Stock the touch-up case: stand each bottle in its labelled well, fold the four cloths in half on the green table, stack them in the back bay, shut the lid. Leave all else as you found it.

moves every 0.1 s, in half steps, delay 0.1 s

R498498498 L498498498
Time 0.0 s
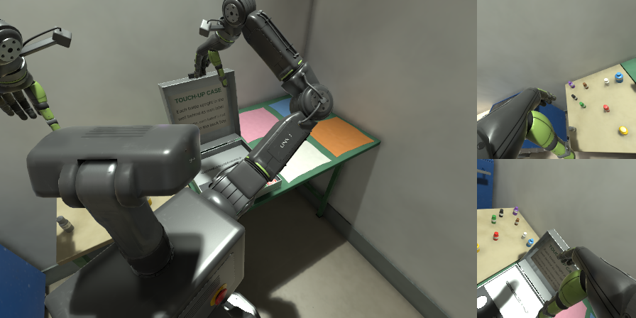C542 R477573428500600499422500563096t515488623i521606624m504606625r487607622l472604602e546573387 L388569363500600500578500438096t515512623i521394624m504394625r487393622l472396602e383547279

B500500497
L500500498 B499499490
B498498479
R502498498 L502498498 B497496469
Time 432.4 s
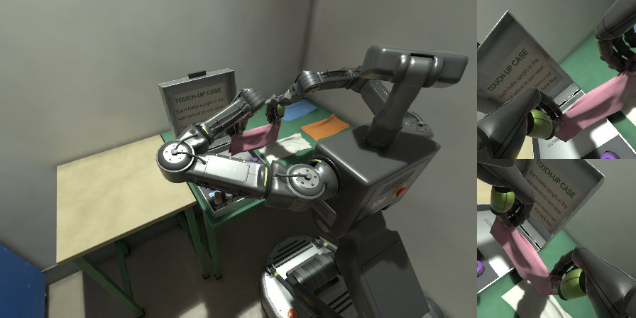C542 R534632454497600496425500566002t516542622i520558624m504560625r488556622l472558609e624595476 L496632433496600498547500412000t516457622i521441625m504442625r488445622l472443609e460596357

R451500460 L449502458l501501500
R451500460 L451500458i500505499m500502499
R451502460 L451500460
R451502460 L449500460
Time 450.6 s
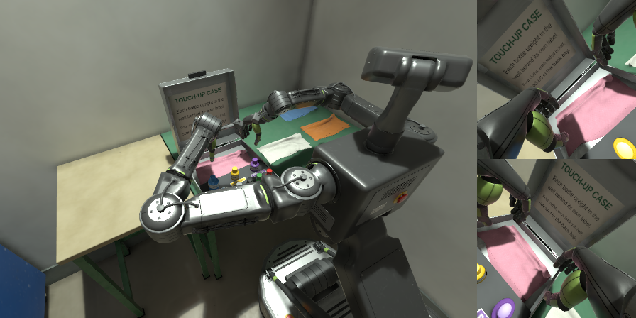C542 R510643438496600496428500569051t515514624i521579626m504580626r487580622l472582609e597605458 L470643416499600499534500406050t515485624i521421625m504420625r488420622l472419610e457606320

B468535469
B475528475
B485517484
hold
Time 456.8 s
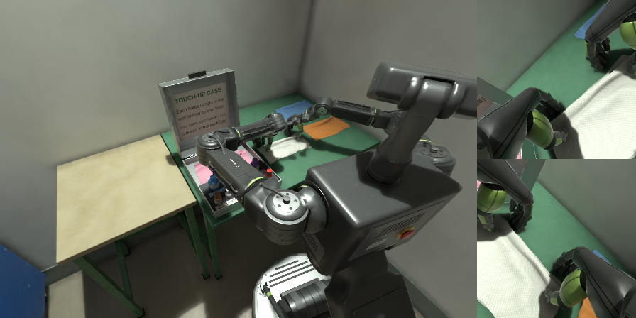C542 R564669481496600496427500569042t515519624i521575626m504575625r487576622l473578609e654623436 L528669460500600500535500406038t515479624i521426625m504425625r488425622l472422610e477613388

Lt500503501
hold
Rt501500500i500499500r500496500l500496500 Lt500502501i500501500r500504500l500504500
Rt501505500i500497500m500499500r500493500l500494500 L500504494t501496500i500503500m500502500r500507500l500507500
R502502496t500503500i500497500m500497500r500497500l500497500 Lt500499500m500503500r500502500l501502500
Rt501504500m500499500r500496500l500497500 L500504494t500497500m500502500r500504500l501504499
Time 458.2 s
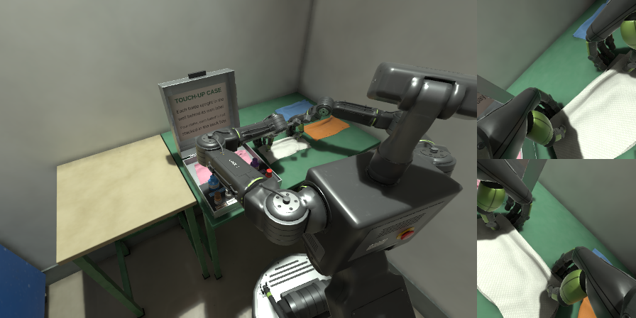C542 R566669480497600496427500569027t515528624i521568626m504571625r487566622l472568609e655623435 L529669458500600500535499406023t515470623i521434625m504431625r488434622l472433609e477613388

R504502494i500495499l500498500 L500502494t500495499i500503499m500503500r500502500l500502500
R504500494 Lr500502500
Rt500504499i500498500m500498500r500498500l500498500 L501502492i500502500m500504500r500502500l500502500
R504500496i500498500m500497500 L501502490t500498499
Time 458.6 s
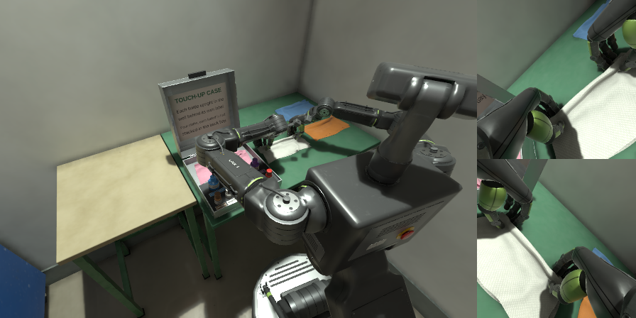C542 R566669479497600496427500568015t516536622i521563624m504568624r487564622l472566609e656623435 L529669458500600500535500406013t516463622i521438624m504432625r488437622l472435609e477613388

R504500494t500502500r500498500 L501502490i500502500r500502500l501502500
R504500494t500502500i500498500l500499500 L501502492t500498500m500504499
R504500494t500502500i500498500m500497500r500498500l500498500 L501502492i500502500m500504499
R504500494t500502500i500497500 L501502492l500501500
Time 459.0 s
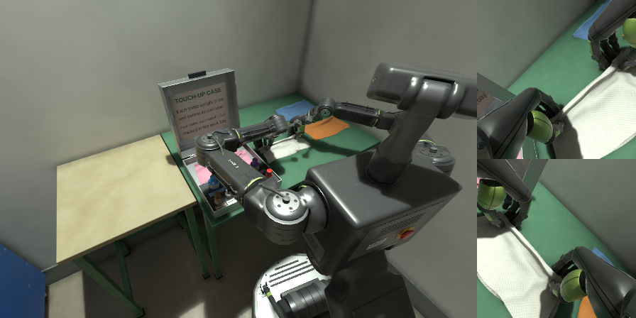C542 R567669479496600496427500569011t516538622i521561624m504566624r487562622l472564609e657623434 L529669457500600500535500406009t516461621i521439624m504434625r488439622l473437609e476613388

R504500494i500497499m500497500r500498500l500498500 L501502492t500498500i500503500m500503500r500501500l500501500
Rt500502500i500496499r500498500l500498500 L501502492i500504499r500502500l500502500
R502500496t500502500i500496499m500498500r500498500 L501502492498500500500t500498500i500505499m500502500
Rl500498500 Lt500498500m500503500r500502500l500502500
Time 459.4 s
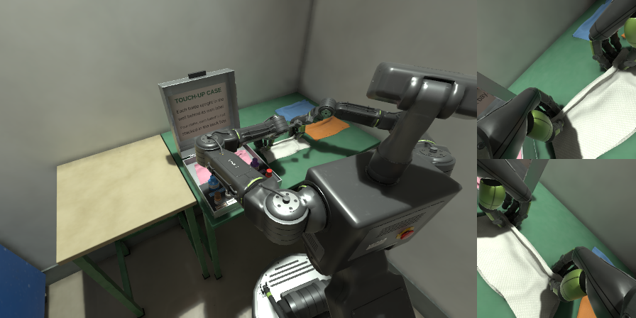C542 R567669478496600496427500569007t516540622i521560624m504563624r487560622l472562609e658623434 L530669456500600500535500406007t516460622i521438625m504437625r488440622l473438609e476613388

R502500498t500502499i500496499m500498500r500499500 Li500504499
Rt500502499m500498500r500498500 Lt500498499i500504499r500502500l500502500
Rm500498500l501499500 Lt500497499i499504499m500504499
hold
Ll500501500
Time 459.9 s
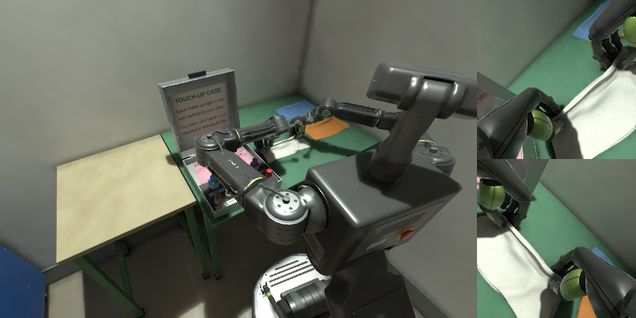C542 R568669478496600496427500568004t516542621i521558624m504562624r487557622l472560609e658623434 L530669456500600500535500406003t516458621i521441624m504439625r488443622l473441609e476613388

Li500504499r500501500
Rt500502500i499497500
hold
Rm500498500l500499500
Rt500503500i500496499m500498500r500499500
Rt500503499m500498500r500498500l500498500
Rm500498500
Rt500504499i500495499m500497500r500498500l500498500
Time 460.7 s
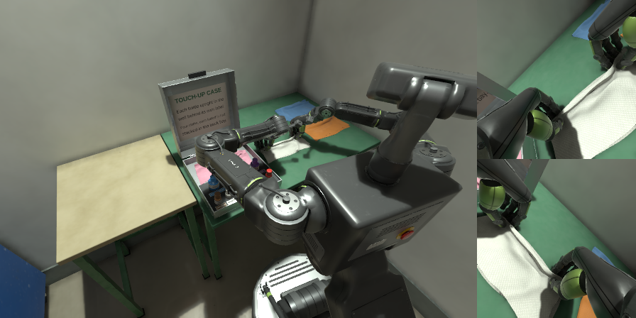C542 R568669478496600496427500568002t516542622i521558625m504560625r487556622l473558609e658623434 L530669456500600500535500406002t516458622i521441625m504441624r488444622l472442609e476613388

hold
Rm500498499
Rt500505498i499495498m500497499r500499500l500499500
Ri499494498l500499500
R502498498r500499500 L498498496
R502494498 L500496496
R502492498 L500492496t500497499l500501500
R500488498 L500490496i500504499
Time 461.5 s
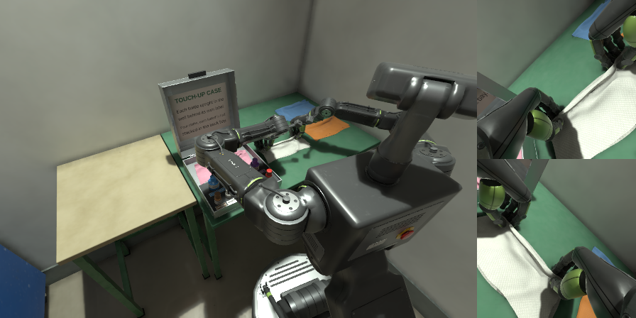C542 R568669478497600496427500569001t516542622i521557625m504558625r487553622l473555609e658623434 L530669456500600500535500406002t516458622i521442625m504441624r488444622l472442609e476613388

R500486498 L498488496r500501500
R500484496 L500486496
R500482496 L500482496m500502500
R502480496 L502480496
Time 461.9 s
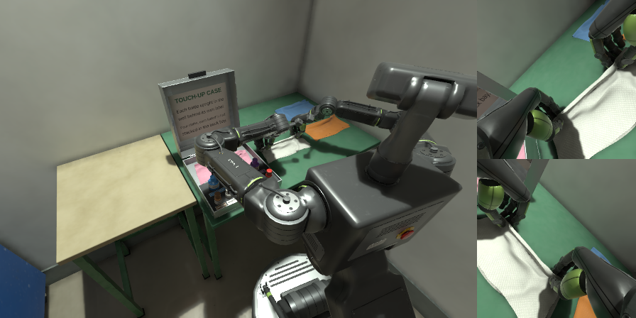C542 R568667478496600496427500569001t516542622i521557625m504558625r487553622l473555609e658622434 L530667455500600499535499406001t516458622i521442625m504441624r488445622l472443609e476612388

R502482494 L502480494
R502482494 L502482494i499504499
R502480494e502486502 L500482494t500496499
R502480494 L500482494
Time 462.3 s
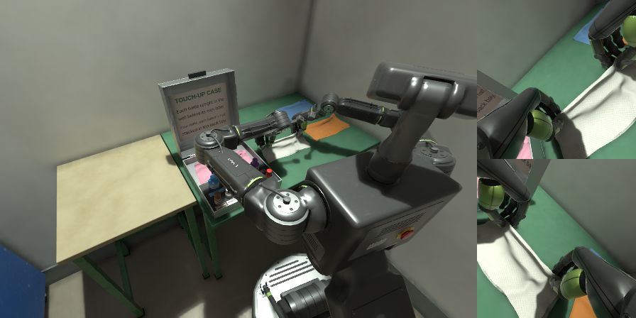C542 R568663477496600496427500569001t516542622i521557625m504558625r487553622l473555609e659621434 L531663455500600500535500406001t516458622i521442625m504442625r488445622l472443609e476610388

R502482494 L502480494r500501500l500501500
R500482496 L502482494i500505498m500502499
R500488498 L502488496
R500494498
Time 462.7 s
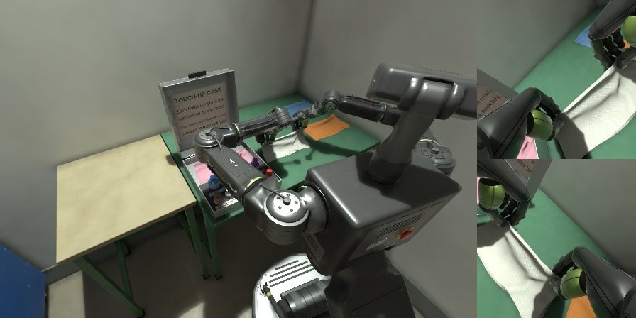C542 R569659476496600496427500569001t516542622i521557625m504558625r487553622l473555609e659618434 L531660454500600500535500406001t516458622i521442625m504442625r488446622l472444609e476609387

hold
hold
R500484496e500500500 L498486496i500505499e498486498
R500470494e498488502 L498470494
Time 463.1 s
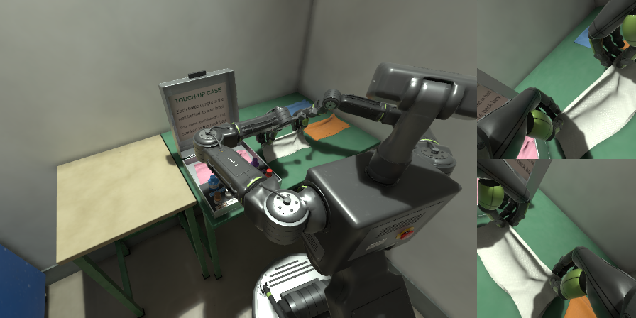C542 R569659476497600496427500569001t516542622i521557625m504558625r487553622l473555609e659618434 L531659454500600499535499406001t516458622i521442625m504442625r488446622l472444609e476609388

R497458490 L497456490
R497448490 L499450490t500495499
R497444490 L497448490r500501500
R497444492 L497446490l500501500
